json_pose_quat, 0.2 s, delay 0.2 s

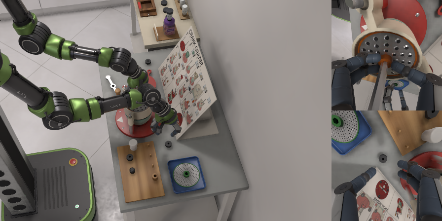R 612 -162 113, -1 0 -100, -89 47 1, 43, tips 0 -30 146, 12 30 147, -12 30 147. L 527 2 127, -6 -28 -96, 97 19 -12, 17, tips 0 16 128, 12 -19 131, -12 -18 131. Base. Camera 407 -1062 1570, 13 56 -82, 98 -20 2
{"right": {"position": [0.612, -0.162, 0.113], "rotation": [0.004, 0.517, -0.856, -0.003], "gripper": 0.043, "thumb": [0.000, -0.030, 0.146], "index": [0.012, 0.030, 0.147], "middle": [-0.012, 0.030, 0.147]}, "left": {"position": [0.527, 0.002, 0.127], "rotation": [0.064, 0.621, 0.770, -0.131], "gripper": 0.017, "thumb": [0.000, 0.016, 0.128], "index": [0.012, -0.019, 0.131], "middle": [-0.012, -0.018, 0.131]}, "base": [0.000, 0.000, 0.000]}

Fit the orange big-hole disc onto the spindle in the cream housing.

{"right": {"position": [0.628, -0.161, 0.048], "rotation": [0.000, 0.507, -0.862, -0.001]}, "left": {"position": [0.527, 0.002, 0.128], "rotation": [0.065, 0.621, 0.770, -0.131], "gripper": 0.019, "thumb": [0.000, 0.018, 0.128], "index": [0.012, -0.020, 0.131], "middle": [-0.012, -0.019, 0.131]}}
